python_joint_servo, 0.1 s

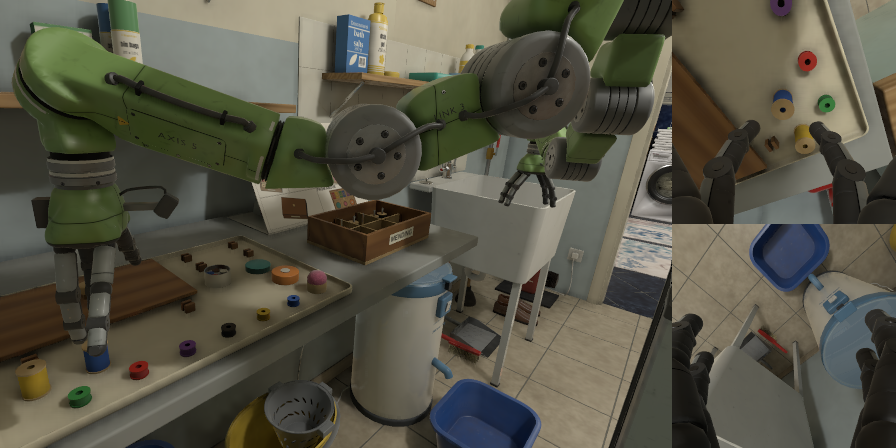R joints 61 5 31 76 121 147 13, 292 -583 62, 0 0 -100, 68 73 0, 126, tips 18 -74 147, 18 74 147, -18 74 147, -18 -74 147. L joints 47 18 36 54 129 136 52, 431 571 86, 0 0 -100, -87 50 0, 126, tips 18 104 127, 18 -105 127, -18 -30 155, -18 33 155. Torso joints 809. Base. Camera -33 688 331, 63 -71 -31, -74 -67 5
right.servo_j([1.072, 0.091, 0.537, 1.328, 2.111, 2.562, 0.221])
right.gripper.move(0.126)
right.move_thumb(0.018, -0.074, 0.147)
right.move_index(0.018, 0.074, 0.147)
right.move_middle(-0.018, 0.074, 0.147)
right.move_ring(-0.018, -0.074, 0.147)
left.servo_j([0.819, 0.308, 0.626, 0.934, 2.251, 2.371, 0.910])
left.gripper.move(0.126)
left.move_thumb(0.018, 0.104, 0.127)
left.move_index(0.018, -0.105, 0.127)
left.move_middle(-0.018, -0.030, 0.155)
left.move_ring(-0.018, 0.033, 0.155)
torso.move(0.809)
base.move(0.000, 0.000, 0.000)

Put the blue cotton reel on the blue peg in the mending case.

left.servo_j([0.818, 0.309, 0.610, 0.939, 2.265, 2.352, 0.924])
left.move_index(0.018, -0.106, 0.126)
left.move_middle(-0.018, -0.031, 0.155)
left.move_ring(-0.018, 0.034, 0.155)
